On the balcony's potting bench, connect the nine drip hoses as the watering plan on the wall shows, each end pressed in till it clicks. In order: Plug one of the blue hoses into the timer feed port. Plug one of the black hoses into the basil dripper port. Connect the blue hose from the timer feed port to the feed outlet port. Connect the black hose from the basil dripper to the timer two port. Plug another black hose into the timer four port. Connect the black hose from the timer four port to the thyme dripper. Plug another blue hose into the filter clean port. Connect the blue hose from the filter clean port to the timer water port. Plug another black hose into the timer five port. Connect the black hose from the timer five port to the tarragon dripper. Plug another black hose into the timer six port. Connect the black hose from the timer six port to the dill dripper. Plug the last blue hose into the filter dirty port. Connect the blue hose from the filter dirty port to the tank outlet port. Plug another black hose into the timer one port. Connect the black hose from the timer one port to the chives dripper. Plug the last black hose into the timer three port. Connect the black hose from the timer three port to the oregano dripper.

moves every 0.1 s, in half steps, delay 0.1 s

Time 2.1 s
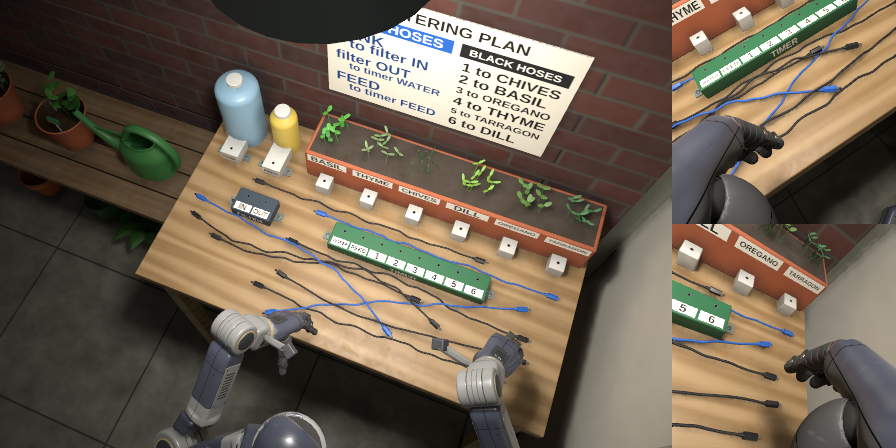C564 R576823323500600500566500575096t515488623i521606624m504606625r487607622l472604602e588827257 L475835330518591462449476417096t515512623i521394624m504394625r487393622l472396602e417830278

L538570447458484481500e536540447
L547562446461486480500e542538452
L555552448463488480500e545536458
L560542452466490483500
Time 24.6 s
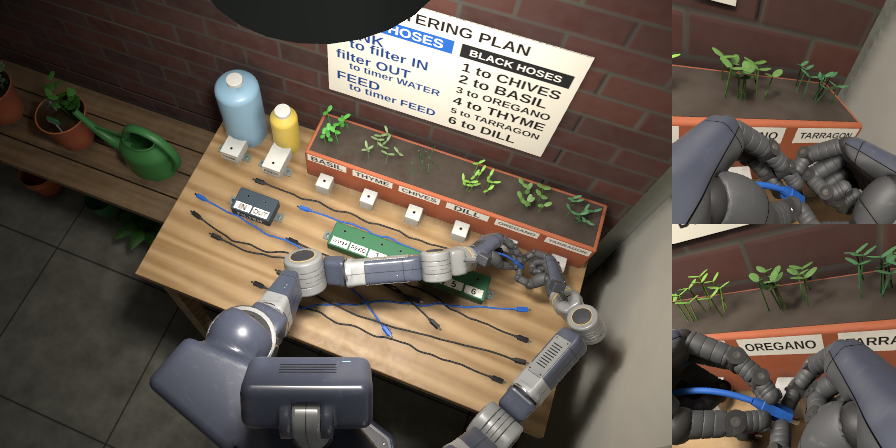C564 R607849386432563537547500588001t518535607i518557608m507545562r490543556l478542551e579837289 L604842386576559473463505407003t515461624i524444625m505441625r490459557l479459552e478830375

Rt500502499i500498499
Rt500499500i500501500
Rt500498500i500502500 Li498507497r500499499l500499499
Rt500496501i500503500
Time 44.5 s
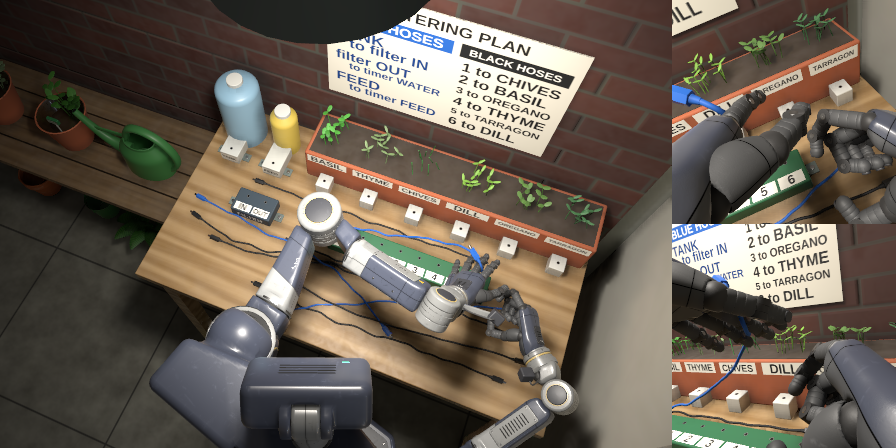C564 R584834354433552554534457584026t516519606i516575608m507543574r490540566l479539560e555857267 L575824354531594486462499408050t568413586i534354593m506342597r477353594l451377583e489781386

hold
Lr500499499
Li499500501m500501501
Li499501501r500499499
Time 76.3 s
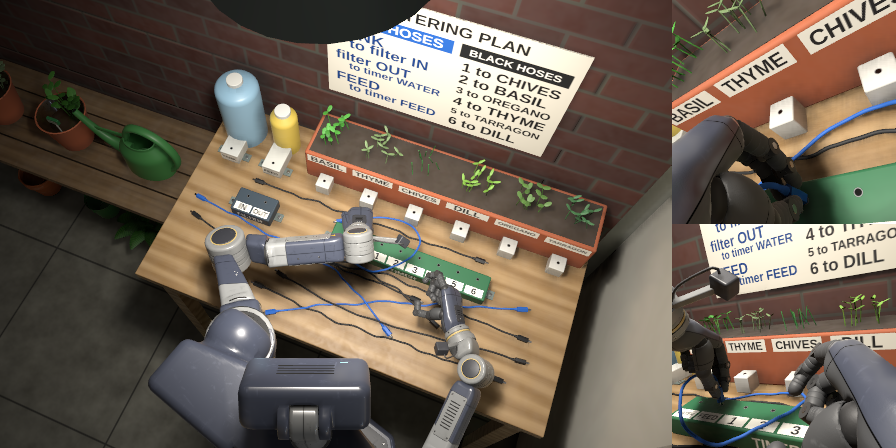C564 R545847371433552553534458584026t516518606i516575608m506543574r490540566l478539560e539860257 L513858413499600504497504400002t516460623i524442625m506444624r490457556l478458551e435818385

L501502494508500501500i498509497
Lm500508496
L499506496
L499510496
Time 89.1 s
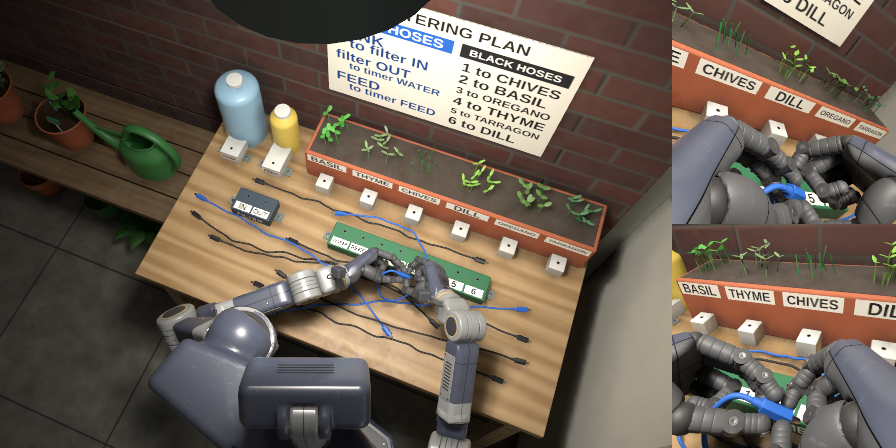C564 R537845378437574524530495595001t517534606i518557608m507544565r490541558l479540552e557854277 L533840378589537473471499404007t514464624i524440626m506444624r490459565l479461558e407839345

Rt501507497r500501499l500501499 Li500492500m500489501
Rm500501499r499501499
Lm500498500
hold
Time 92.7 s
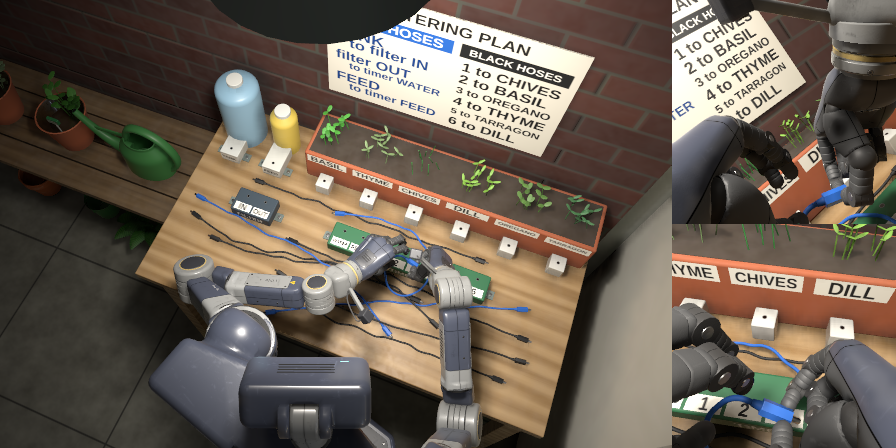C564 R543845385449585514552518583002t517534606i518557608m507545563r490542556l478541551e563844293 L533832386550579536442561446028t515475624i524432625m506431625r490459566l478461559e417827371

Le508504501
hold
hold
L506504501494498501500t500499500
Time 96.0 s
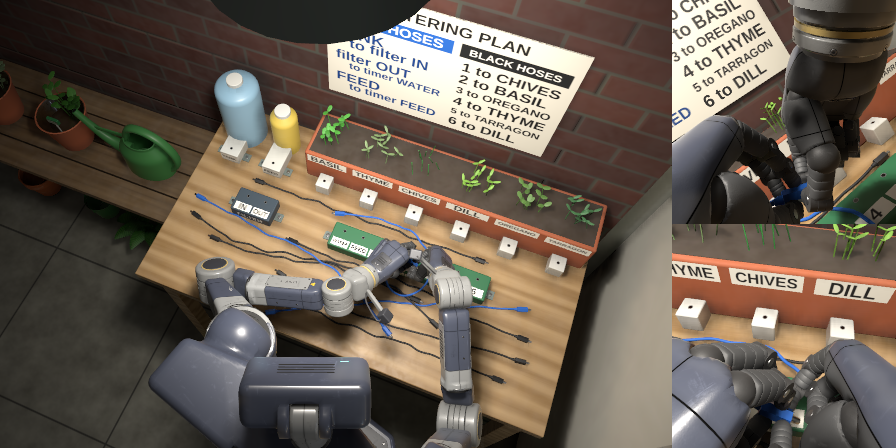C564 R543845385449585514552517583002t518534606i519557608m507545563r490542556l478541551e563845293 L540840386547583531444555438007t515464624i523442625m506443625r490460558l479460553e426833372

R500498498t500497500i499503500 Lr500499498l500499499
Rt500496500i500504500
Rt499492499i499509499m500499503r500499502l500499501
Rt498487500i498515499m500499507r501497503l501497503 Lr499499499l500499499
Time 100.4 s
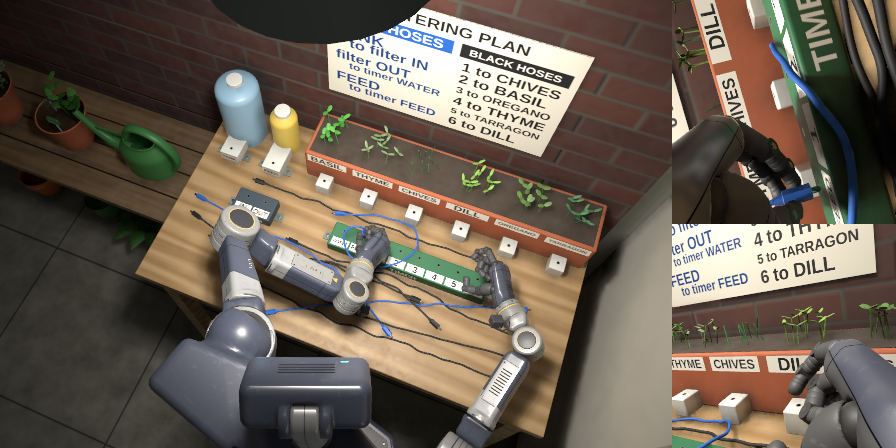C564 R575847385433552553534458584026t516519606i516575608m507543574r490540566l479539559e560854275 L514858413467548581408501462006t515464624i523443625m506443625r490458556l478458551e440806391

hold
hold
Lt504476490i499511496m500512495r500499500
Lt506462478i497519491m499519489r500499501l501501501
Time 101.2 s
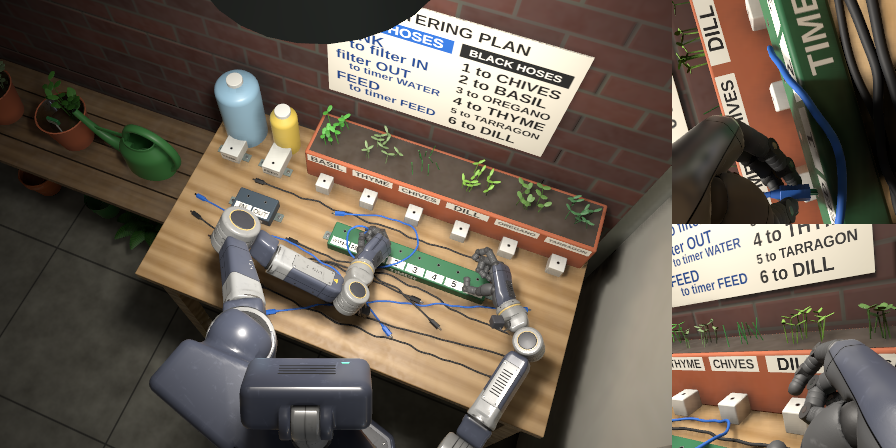C564 R576847385433552553534458584026t516519606i516575608m507543574r490540566l479539559e560854275 L515859413468548581408502462002t512460622i524442625m506443625r490457557l478459552e440807391

L491518505t512460474m499526483
Lt513462475i493526486m498527481
hold
Lt515464476i494528485m499528480
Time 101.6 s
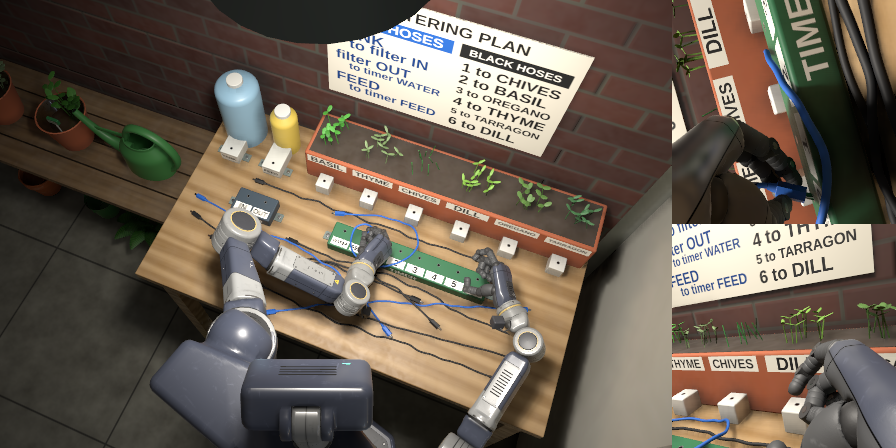C564 R576847385433552553534458584026t516519606i516575608m507543574r490540566l479539559e560854275 L515860413468548582407502462000t509456620i525442625m506442626r490457556l478458551e440808391

hold
hold
L488506502t516469482i495523489m499523485
L486500500t516476488i496520491m500520488r500499499
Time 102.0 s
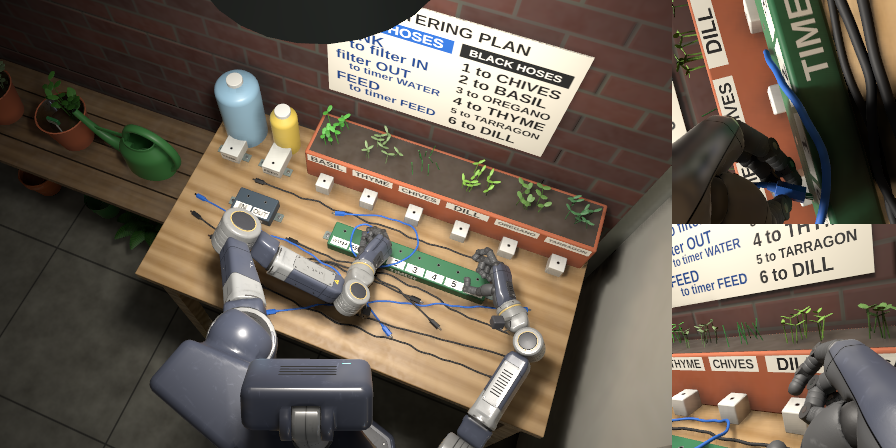C564 R576847385433552553534458584026t516519606i516575608m507543574r490540566l479539559e560854275 L515860413468548582407502462000t509456620i524442625m505443626r490457556l478458551e440808391

L486496500t515483493i496517493m500517490
L488496500t513489497i495514495m500513493
L490500498t504488496i493513496m501507497
L492500501t502489497m501504499
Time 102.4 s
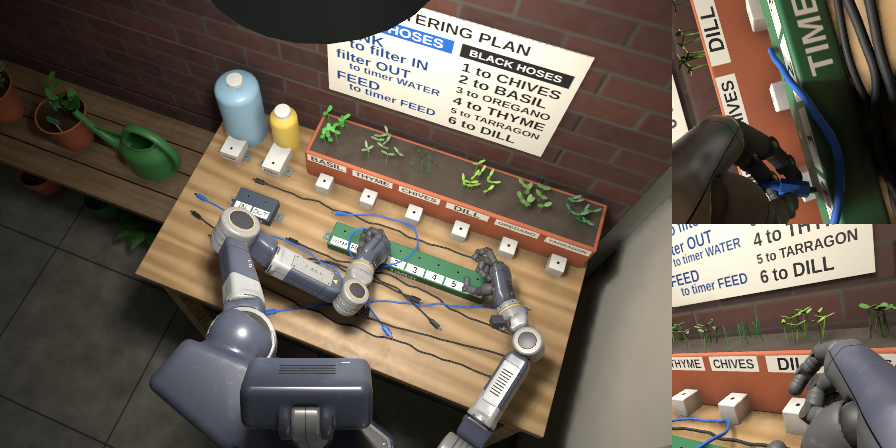C564 R576847385433552553534458584026t516519606i516575608m507543574r490540566l479539559e560854275 L514859412468549581408502462000t516457622i525438626m505450622r490456555l478458551e439807391

Lt501490496i497515495m501502499
Lt501491497i497515496m501502499
Lt501492497
Li497514496
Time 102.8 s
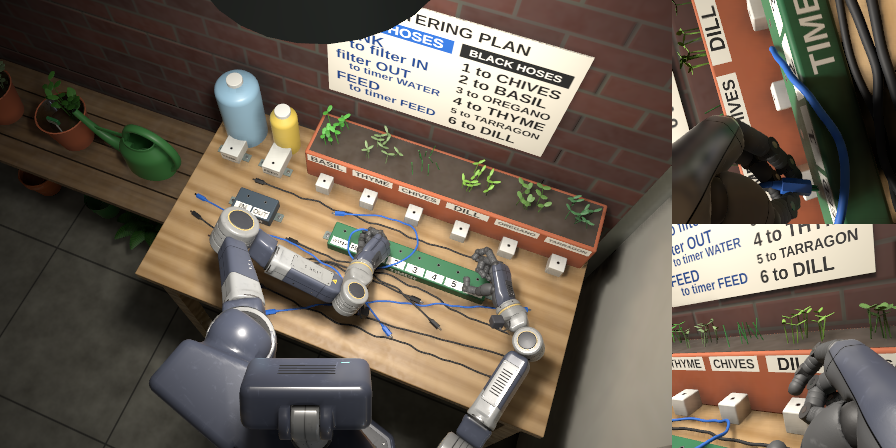C564 R576847385433552553534458584026t516519606i516575608m507543574r490540566l479539559e560854275 L514859412468548581408502462000t516457622i525438627m506450623r490456555l478458551e439807391

Rt501504500i501496500 Lt501492497
Ri501495500 L498498500t500493498m500502500
Rt501504500i501495500 L500490498500500500500
Rt500502500i500495500 L502480498499502496500e495486503
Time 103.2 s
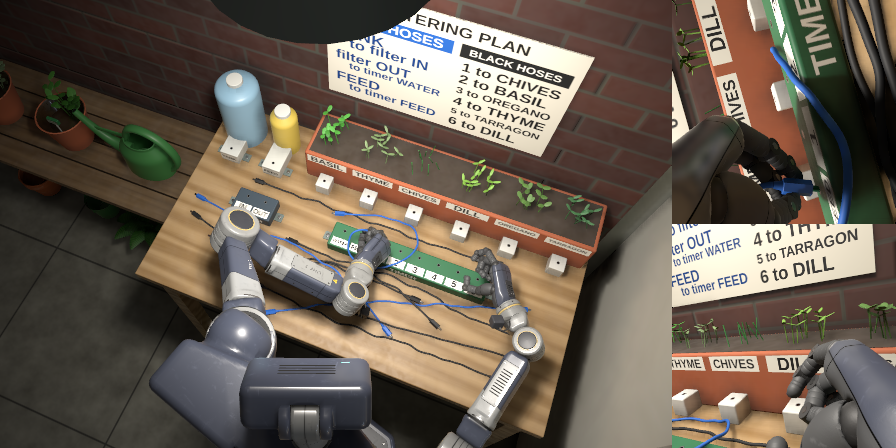C564 R576847385433552553534458584021t517522606i517571608m507543574r490540566l479539559e560854275 L514858412467549581408502462000t516458623i525438627m506450623r490456555l478458551e439807391

L500474498497502491500t500495499i497511497m500501500e488482502
Rt500502500 L500472498496504487500
Rt500499500 L499472496494504485500i498511497
Rt500501499i500497499m500500499r500500499 L499474494493506483500t501493498i498512497
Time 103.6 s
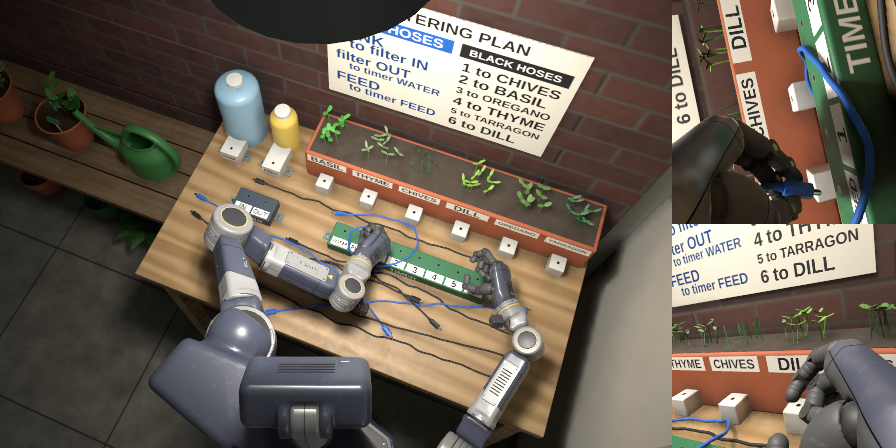C564 R576847385433552553534458584016t517524606i517567608m507543574r490540566l479539559e560853275 L515853412473553580407508464000t515459624i525439627m506451624r490456555l478458551e436804391

Rt500502500i500501500m500500501r500500501 L501480492493506481500
Ri500498499m499500500r500500499 L504488488493506479500
Ri500501500m500500501r500500501 L506492487491506476500
L506494487491506478500
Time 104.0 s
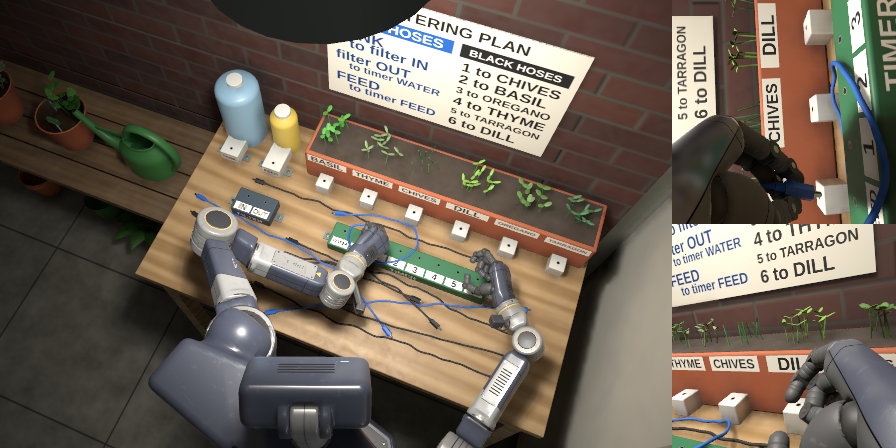C564 R576847385433552553534458584014t517526606i517566607m506543574r490540566l479539559e560853275 L516850410486561578408520467000t515460624i526440627m506451624r490456555l478458551e429803389

L506494485491508478500t501491497i497512496m500502499e472504488
L504494484491508476500e468504485
L504494486491506476500
L506494485491506478500
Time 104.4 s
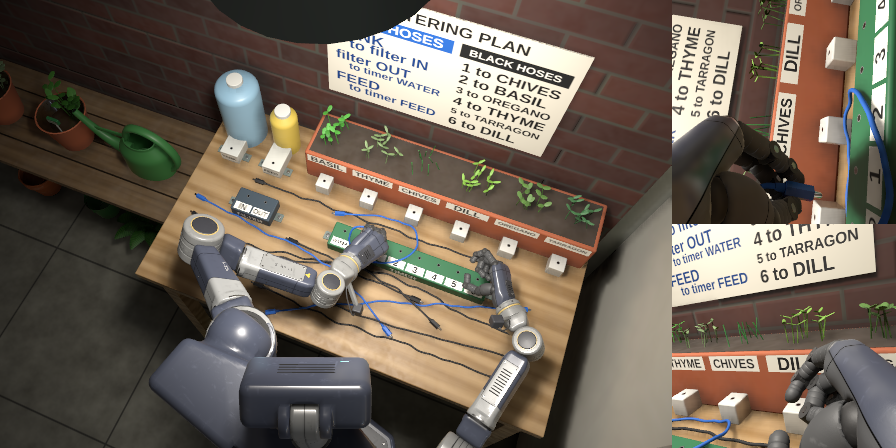C564 R576847385433552553534458584014t517526606i517567607m507543574r490540566l479539559e560853275 L518849407501567574411534470000t515460624i526441627m506451624r490456555l478458551e421805386

L506496485491508478500t501490497
L504496486491508478500
R496498497 L504496486491506478500
R480500501491500503500 L506494487491506476500t502489496i496512496m500503499
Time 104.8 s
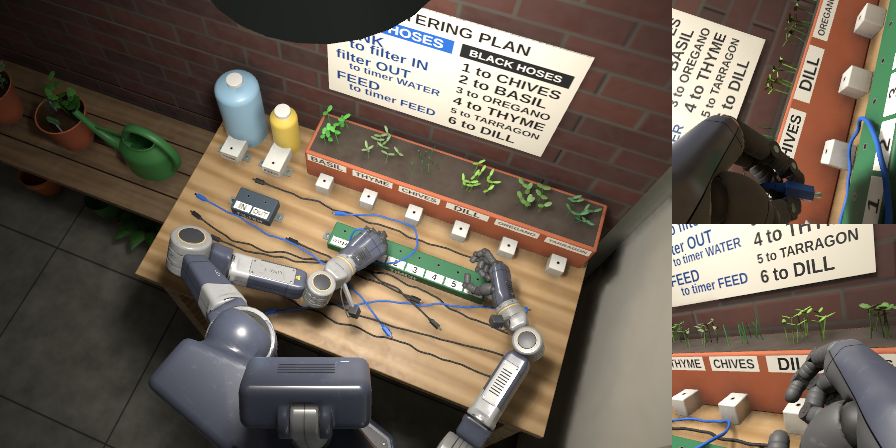C564 R576847385433552553534458584014t517526606i517567607m507543574r490540566l479539559e560853275 L520848404516571569416547472000t514460624i526441627m506451624r490456555l478458551e414808380

R463502504481500505500 L506494487491506476500
R453502505475502506500 L504496486491506478500
R448502506475502506500 L504496486491508478500t502488496i497513496e478520470
R446502506474500508500 L506496487491508478500
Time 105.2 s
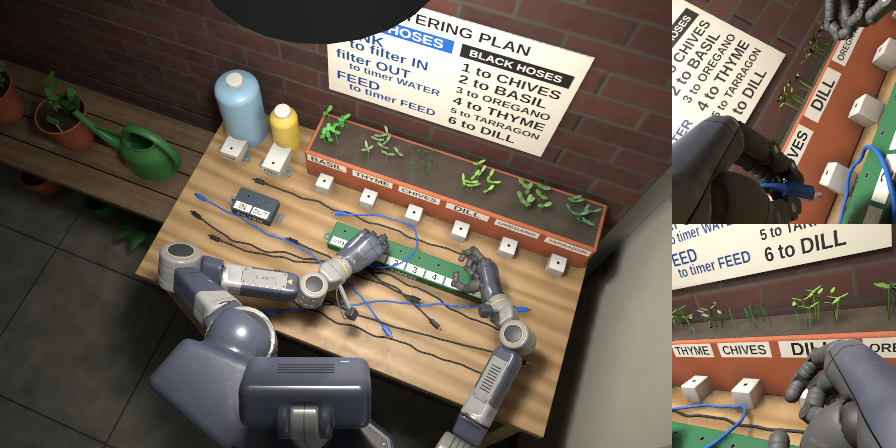C564 R567848386431557546536472589014t517526606i517567607m507543574r490540566l479539559e559854275 L522847401532571563424559472000t515460624i525441627m506451624r490456555l478458551e409814373

R446500506472500508500 L506496487491506478500
R446502506472500508500 L506496485491506476500m500503498
R448502506472500508500 L506496485491506476500
R448502506472500508500 L506496487491508478500
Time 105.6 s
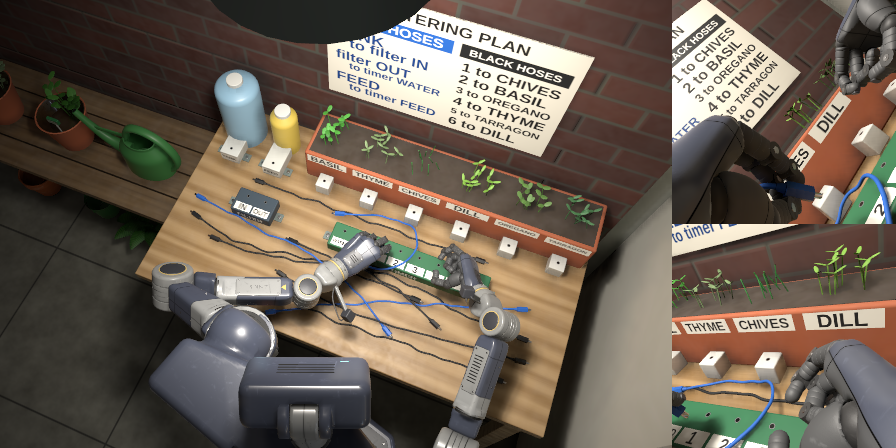C564 R555849388428561533537494593014t517526606i517567607m507543574r490540566l479539559e560853278 L524847398547568556434570472000t515460624i526441627m506451624r490456555l478458551e404821365

R448502506475500506500 L506496487491508478500
R446502508475500506500 L506496487491506478500e499546439
R448502506474500508500 L506496487491506476500e503542442
R455502505477500507500 L506498487493506479500e505534454
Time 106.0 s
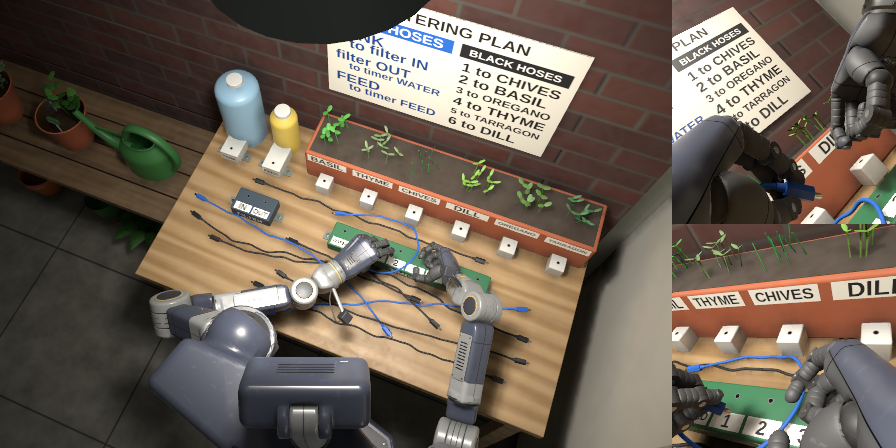C564 R543849389425562521537514592014t517526606i517567607m507543574r490540566l479539559e561850284 L526845396561562549445578470000t515460624i526441627m506451624r490456555l478458551e403831352

R465502503481500505500 L504498486493506483500e505526466
R482500501 Le505514483
hold
R500498498500500500500
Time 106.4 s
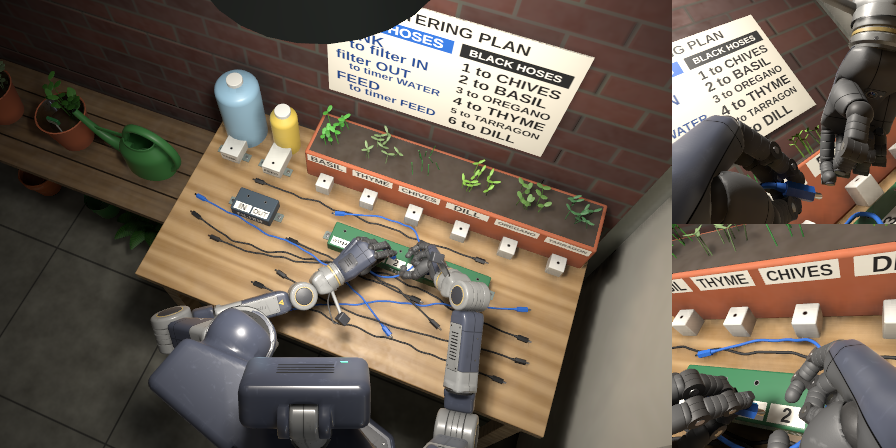C564 R537850390423562514537526589014t517526606i517567607m507543574r490540566l479539559e561848289 L527845394569558544452582468000t515460624i526441627m506451624r490456555l478458551e404837344

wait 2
R496500497506500499500
R494498499512502498500
R492498499515504496500
R492498499515504496500
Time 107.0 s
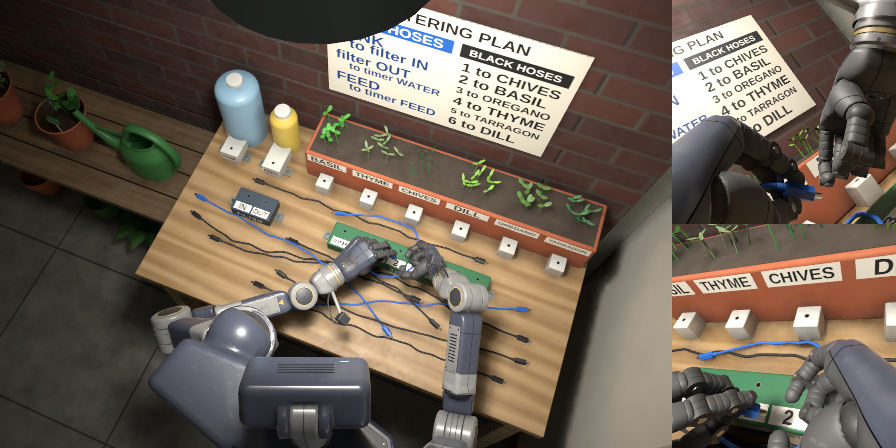C564 R536850390423562517537522590014t517526606i517567607m507543574r490540566l479539559e560849287 L527845394569558544452582468000t515460624i526441627m506451624r490456555l478458551e404836344

R492498499515502496500
R494498501515502496500
R494498501517502496500
R494500499517502496500
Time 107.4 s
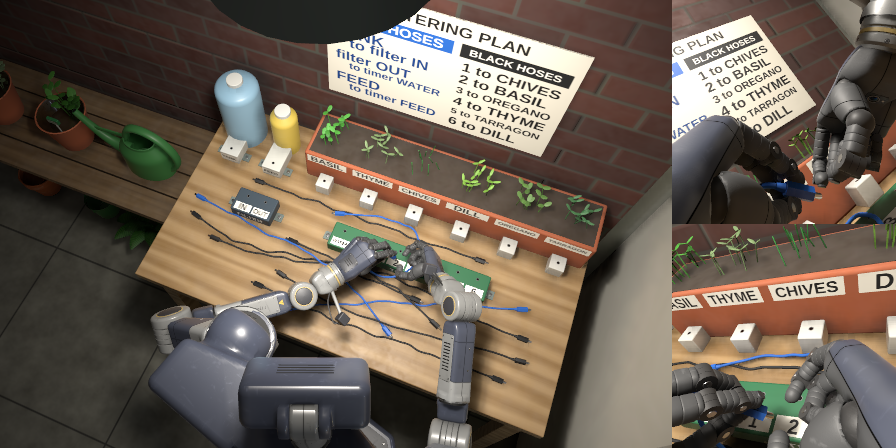C564 R535850391426562527540509591014t517526606i517567607m507543574r490540566l479539559e557852282 L527845394569558545452582468000t515460624i526441627m506451624r490456555l478458551e404836344

R492500499515504496500
R492498499514504498500
R494498499514502498500
R494498501515502496500
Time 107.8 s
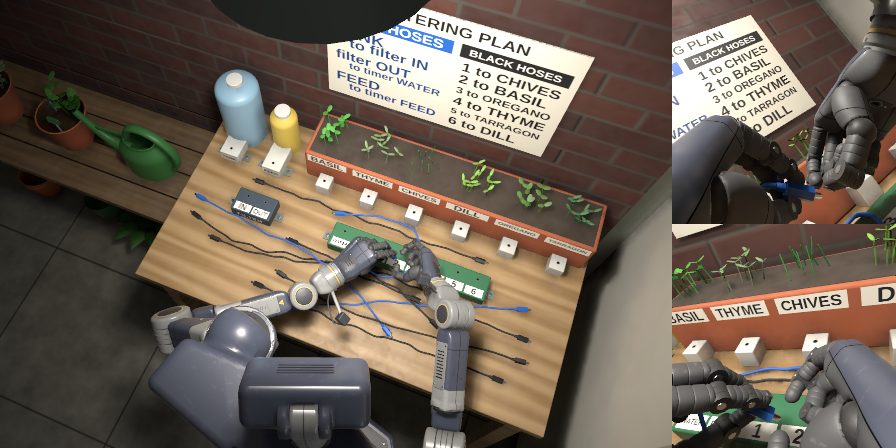C564 R533850392428560534542499591014t517526606i517567607m507543574r490540566l479539559e554854279 L527845394569558545452582468000t515460624i526441627m506451624r490456555l478458551e404836344

R490498502515502496500
R486498502512502498500
R483498504
R483500505
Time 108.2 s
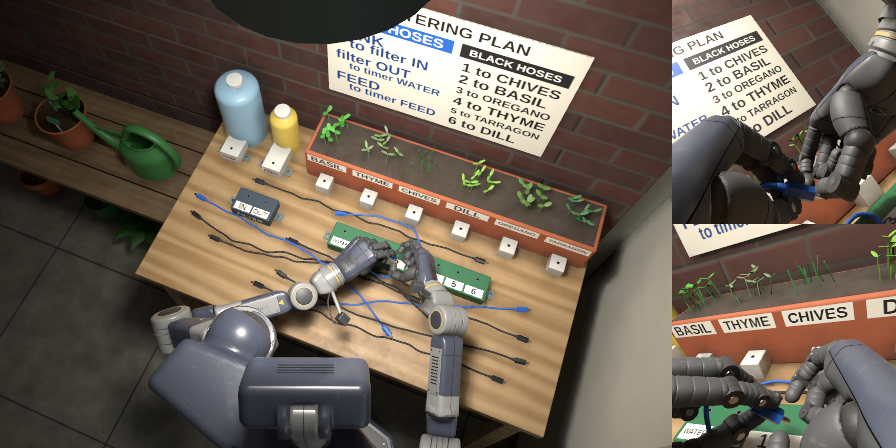C564 R531849393430558542543488589014t517526606i517567607m507543574r490540566l479539559e552856276 L527845394569558545452582468000t515460624i526441627m506451624r490456555l478458551e404836344

R489500504
hold
hold
hold
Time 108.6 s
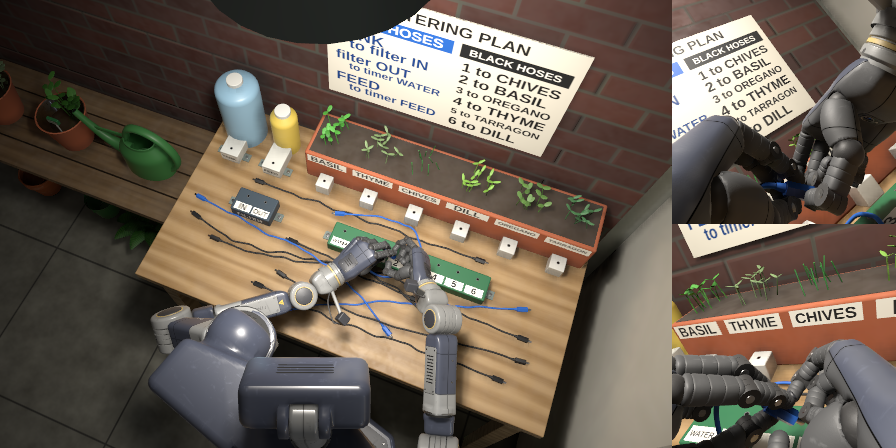C564 R529849394430557542543488589014t517526606i517567607m507543574r490540566l479539559e551855277 L527845394569558545452582468000t515460624i526441627m506451624r490456555l478458551e404836344

hold
hold
R503498496
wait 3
Rt501505500i501496501
hold
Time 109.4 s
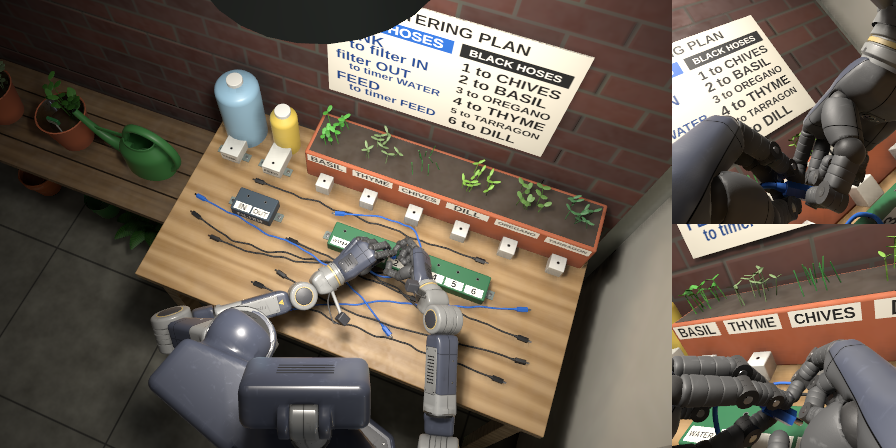C564 R529849394430557542543488589014t517526606i517567607m507543574r490540566l479539559e551856277 L527845394569558545452582468000t515460624i526441627m506451624r490456555l478458551e404836344

Ri500495500
Rt500502500i500495500
Ri500495500
Rt500502500i501495500
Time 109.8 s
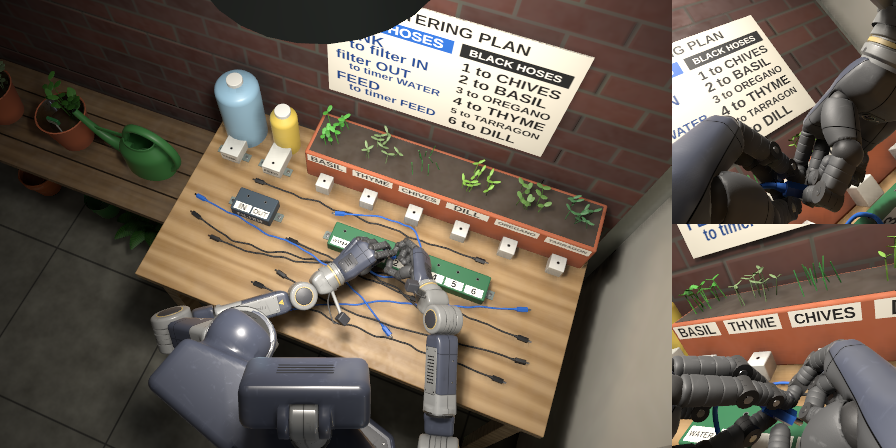C564 R529849394430557542543488589006t518532607i518561608m507543574r490540566l479539559e551856277 L527845394569558545452582468000t515460624i526441627m506451624r490456555l478458551e404836344

Rt500503500
Rt500503500i500500499
Rt500499499i500498499
Rt500501498i500496498m500500499r500500498
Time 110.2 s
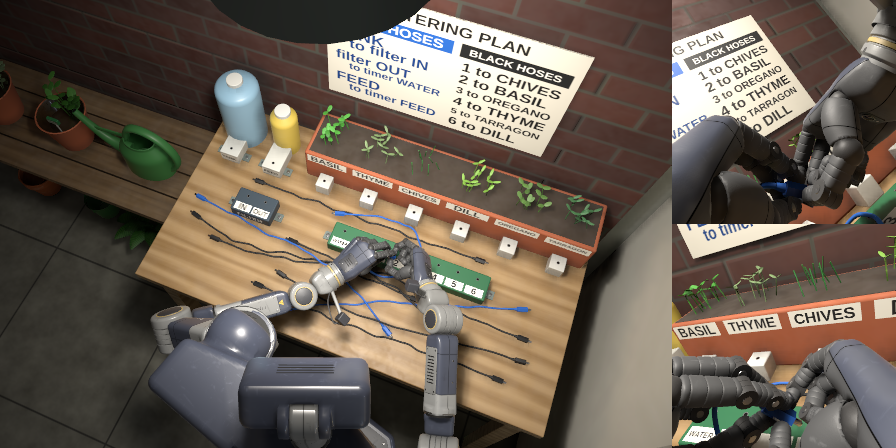C564 R529849394430557542543488589003t517534607i518559608m507543574r490540566l479539559e551855277 L527845394569558545452582468000t515460624i526441627m506451624r490456555l478458551e404836344

Rt500504497i501493497m500500497r500500497l500500498
Ri501493497l501500497
Rt500505498i501493497m500500497r500500497
Rt501505498m500500497r500500497l501501497
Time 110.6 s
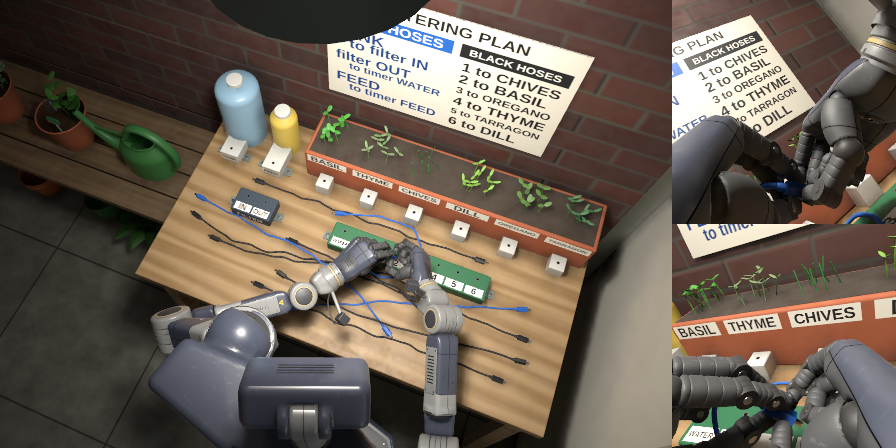C564 R529849394430557542543488589001t517534606i518557608m507543571r490540563l479539557e551855277 L527845394569558544452582468000t515460624i526441627m506451624r490456555l478458551e404836344

Rm500500497r500500497
Rm500500497r500500497l500500498
Rm500500497r500500497l500500498
Lt501490496i496511496m499501499r500501501l500501501
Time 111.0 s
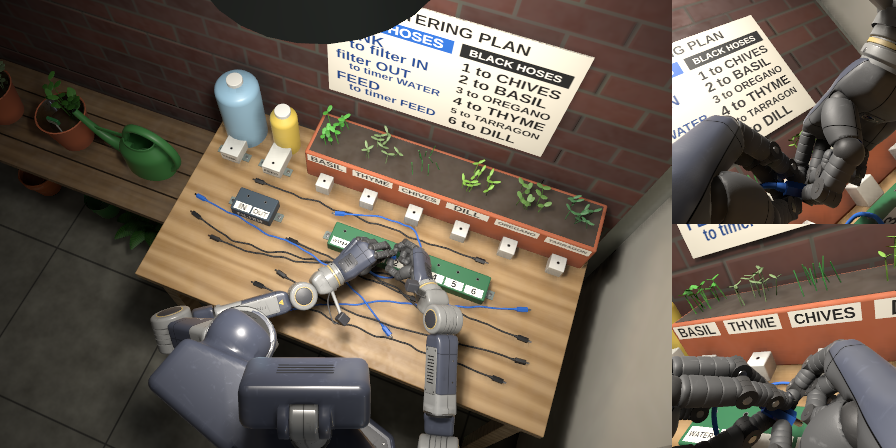C564 R529849394430557542543488589001t518534606i518557608m507543568r490540560l479539554e551855277 L527845394569558544452582468000t515460624i526441627m506451624r490456555l478458551e404836344

Rm500500497r500501497l500501498 Lt500500499i498502498m500492501r500500503l501502503
Lt500512500i499492499m501482502r500502505l501502506
Lt500516501i500489499m500480502r500502506
Rm500501498r499501499l500501499 Lt500516501i500490499m500485501l500501503
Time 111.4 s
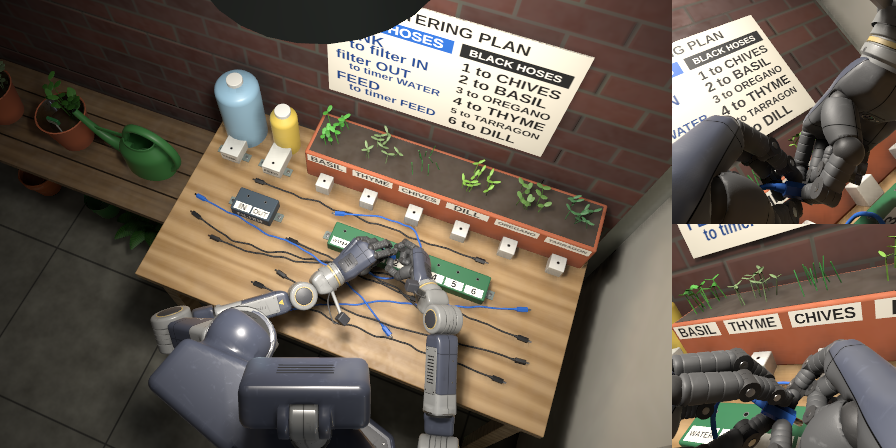C564 R529849394430557542543488589001t518535605i518557608m507543565r491541557l479540552e551855277 L527845394569558545452582468012t515466624i525437626m507440625r490458559l479460555e404836344

Lt500508500i499495499m500494500l500500502
Lm500498500r500500502l500500502
Rt500504499m500501499r500502499 Li499500500r500500502
Lr500500502l500500502
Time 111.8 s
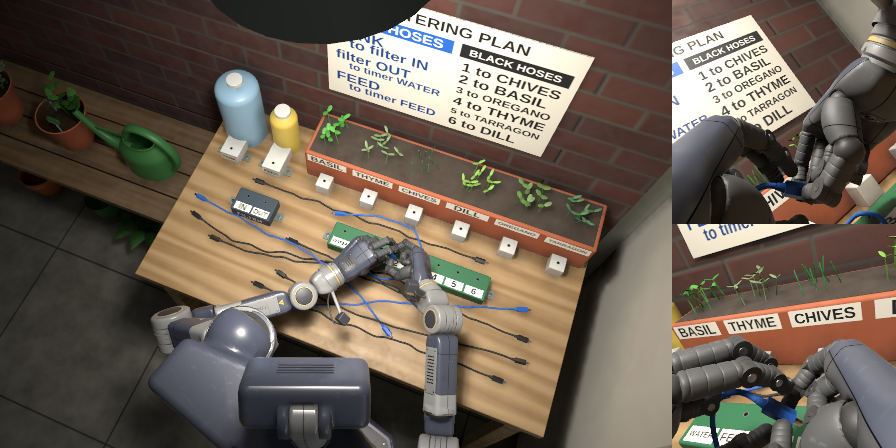C564 R529849394430557542543488589001t518535605i518557608m507544563r490541556l478541551e551856277 L527845394569558545452582468032t515477624i524430625m506430625r490459563l478460558e404836344

Lr500500502
hold
Lt500499500r500501501
L495492495l501501500e493490505
L481482489e478468515
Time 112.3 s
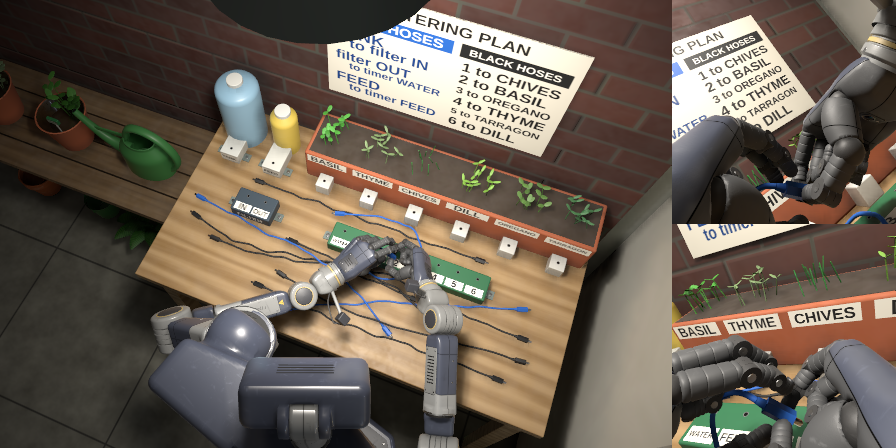C564 R529849394430557542543488589002t518535605i518557608m507545562r490543556l478541551e551856277 L527845394569558545452582468032t515477624i524430626m506430625r490459566l478460559e404836344

L472472486e466450523
L468464483e464444525
L472456482e467436531
Ri502493496l500501500 L477446480e472428536
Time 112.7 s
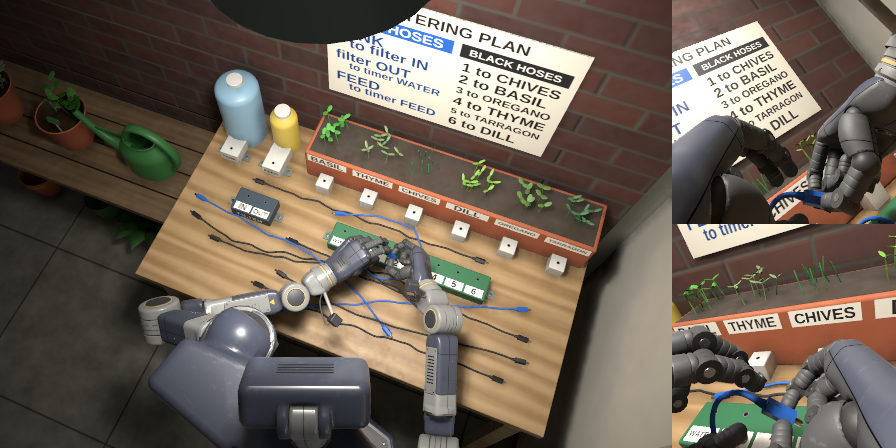C564 R529850394430557542543488589002t518535605i518557608m507545562r490543556l478541551e551856277 L521839391569558544452582468031t515476624i524430626m506430625r490460566l479461559e395823350

L483444479e480438527
L487450482e484456514
L492466487e491474507
L497486493e495490503
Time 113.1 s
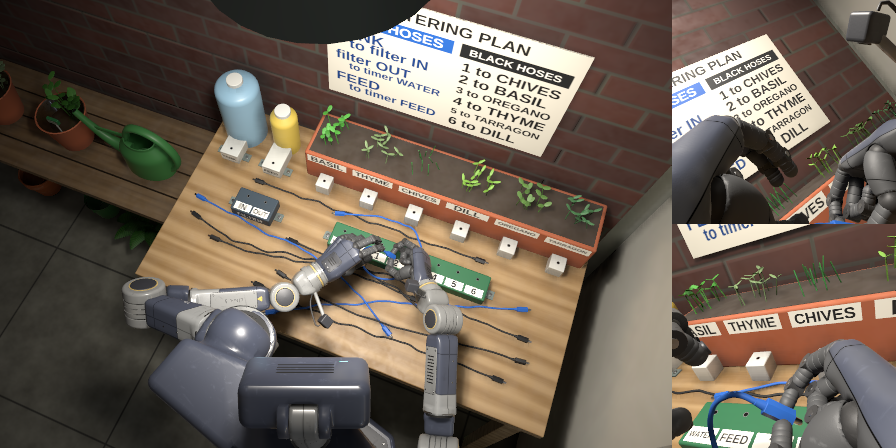C564 R529849394430557542543488589002t518535605i520557608m507545562r490543556l478542551e551855277 L517828388569558544452582468031t515476624i524430626m506430625r490460566l479461559e392813353

Le498498502
L500498498
hold
hold
L500500500
